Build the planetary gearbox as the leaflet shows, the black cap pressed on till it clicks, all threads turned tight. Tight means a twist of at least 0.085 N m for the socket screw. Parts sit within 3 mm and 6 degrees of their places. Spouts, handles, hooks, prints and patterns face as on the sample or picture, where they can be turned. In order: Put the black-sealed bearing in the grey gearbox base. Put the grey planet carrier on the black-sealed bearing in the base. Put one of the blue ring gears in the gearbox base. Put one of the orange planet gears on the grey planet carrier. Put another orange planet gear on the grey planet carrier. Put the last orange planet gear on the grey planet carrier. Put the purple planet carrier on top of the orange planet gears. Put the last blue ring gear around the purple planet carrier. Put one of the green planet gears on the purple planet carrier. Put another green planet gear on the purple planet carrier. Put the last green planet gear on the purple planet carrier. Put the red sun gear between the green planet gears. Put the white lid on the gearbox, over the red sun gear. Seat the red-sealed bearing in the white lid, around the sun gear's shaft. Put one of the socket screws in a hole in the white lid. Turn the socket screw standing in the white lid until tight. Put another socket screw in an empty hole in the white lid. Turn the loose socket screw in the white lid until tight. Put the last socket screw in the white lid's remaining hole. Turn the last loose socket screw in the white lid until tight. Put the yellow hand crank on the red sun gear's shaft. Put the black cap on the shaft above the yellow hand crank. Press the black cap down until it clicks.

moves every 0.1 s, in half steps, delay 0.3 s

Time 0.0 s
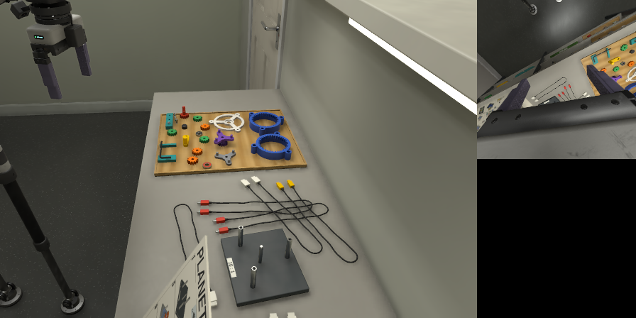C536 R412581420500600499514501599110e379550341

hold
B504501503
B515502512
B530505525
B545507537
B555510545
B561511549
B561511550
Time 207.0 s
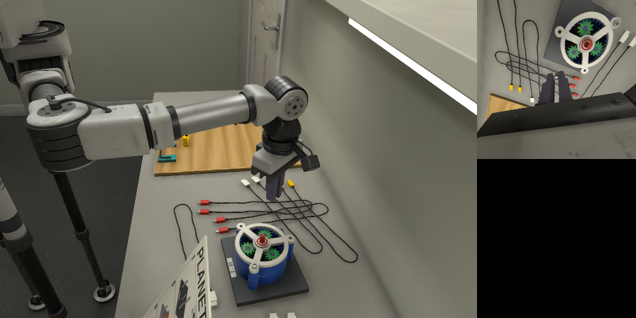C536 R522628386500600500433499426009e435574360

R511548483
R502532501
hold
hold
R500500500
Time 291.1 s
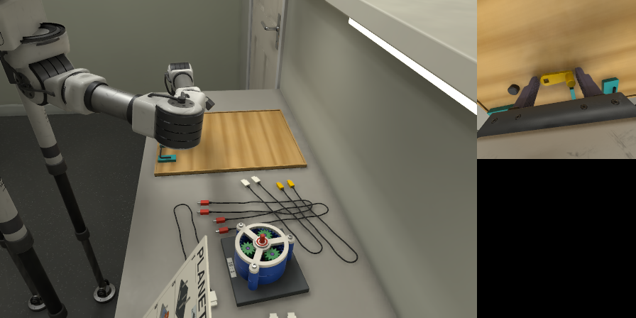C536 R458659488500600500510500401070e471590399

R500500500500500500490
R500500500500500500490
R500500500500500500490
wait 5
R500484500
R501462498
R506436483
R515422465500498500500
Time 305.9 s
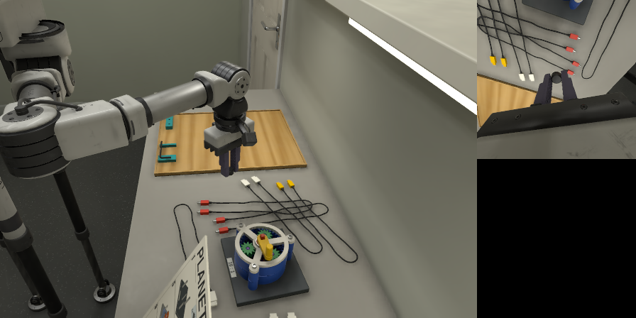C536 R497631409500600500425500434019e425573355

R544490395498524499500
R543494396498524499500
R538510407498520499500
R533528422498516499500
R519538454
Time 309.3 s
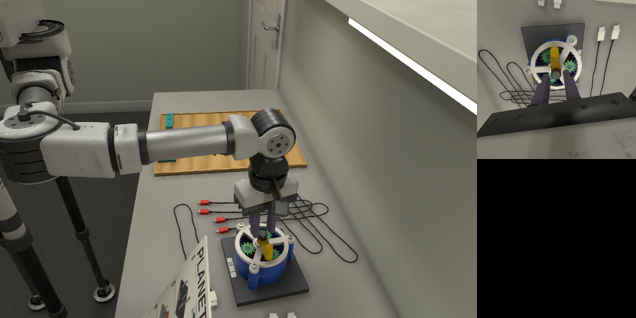C536 R514635369500600500409500459026e425575355

hold
hold
R500506500
R500514500e498512499
R500518500e498514499
R500522500e498514499
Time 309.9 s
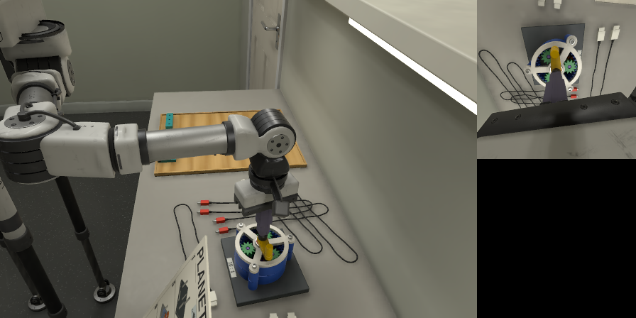C536 R514635369500600500409500459000e425575355

R500530500e498514499
R500534500e503520499
R500534500e498516499
R500534500
hold
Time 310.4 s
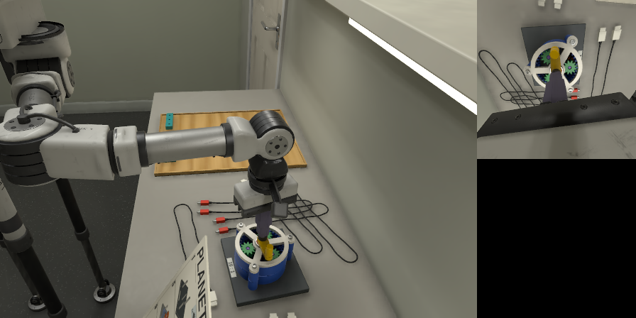C536 R514636369501600499409501459000e425577355

hold
R500534500
R500532500
R500520500
R500504500501500503540
R500470500499500502540
R497432501500500500540
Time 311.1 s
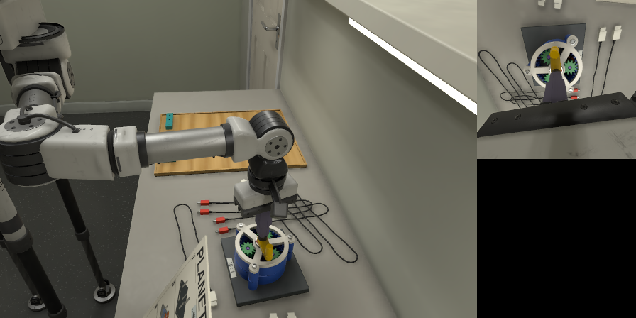C536 R514636369501600499409501459000e425577355

R479404510501500498540
R457402519501500498540
R440416526500500500531
R432434528500500500500
R443456525
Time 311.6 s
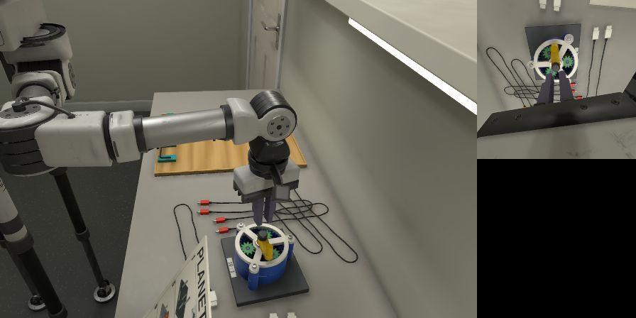C536 R513624370501600499409500459019e423571355

R460472518
R481488511
hold
R500500500
hold
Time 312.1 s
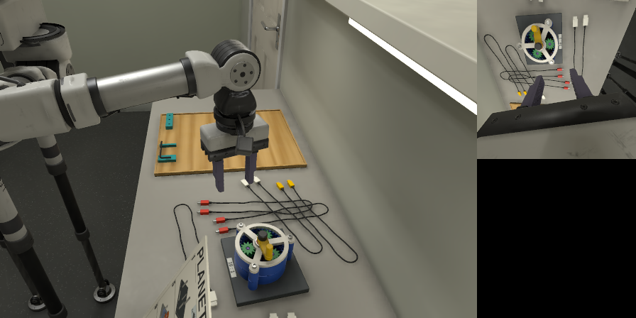C536 R499609376502600499409501459050e411562353

hold
hold
hold
hold
hold
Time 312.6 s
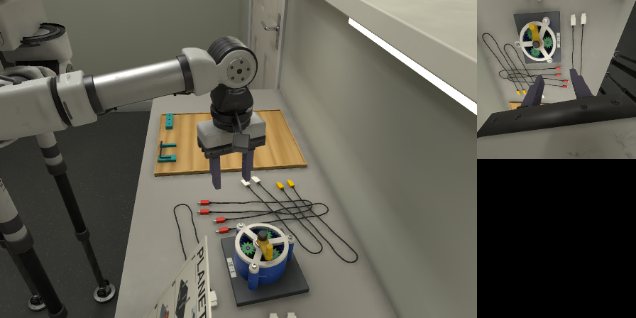C536 R498608376501600499409501459050e411562353

hold
hold
hold
hold
hold
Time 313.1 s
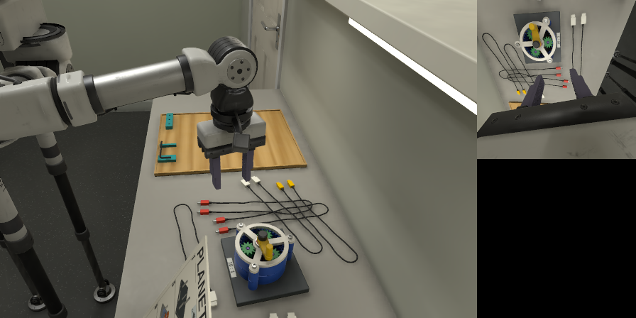C536 R498608376501600499409501459050e411562353

done
